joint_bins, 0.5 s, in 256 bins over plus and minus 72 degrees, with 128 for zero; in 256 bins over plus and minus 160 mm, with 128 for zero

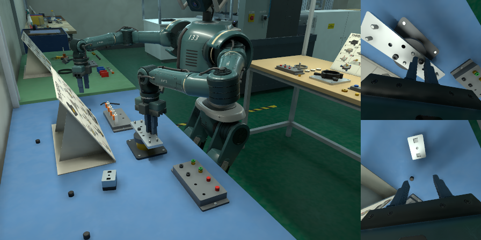R joints 86 54 -89 83 -92 88 -121, 523 -338 107, 1 1 -100, -50 -87 -1, 58. L joints 84 55 -92 126 83 -87 -80, 359 199 85, 0 1 -100, -49 87 1, 17. Torso joints 421. Base. Camera 660 1094 556, -38 -82 -42, -91 42 1

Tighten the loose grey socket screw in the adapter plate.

128 128 128 128 128 128 128 136 126 128 131 128 127 126 231 38 128 128 128 128
